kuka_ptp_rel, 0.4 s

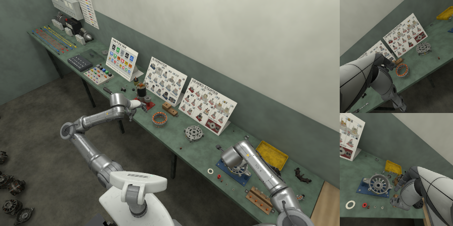R joints 121 66 -102 111 -97 75 -90, 575 -181 280, 0 0 -100, 94 -35 0, 10, tips 15 32 134, 16 70 136, 7 47 80, -11 43 71. L joints -9 86 44 137 88 -89 42, 432 455 306, 0 0 -100, -100 0 0, 104, tips 9 10 133, 25 -112 135, 6 -113 135, -11 -113 131. Torso joints 697. Base. Camera -26 -226 1254, 49 44 -76, 68 -73 2

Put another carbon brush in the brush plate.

R: PTP_REL {A1 -0.08, A2 -0.03, A3 -0.02, A4 -0.12, A5 -0.01, A6 -0.06, A7 -0.09}
L: PTP_REL {A1 0.04, A2 0.13, A3 -0.20, A4 -0.06, A5 -0.04, A6 0.14, A7 0.04}
SET_base({forward -3.8, left -18.5, turn_left 0.01})
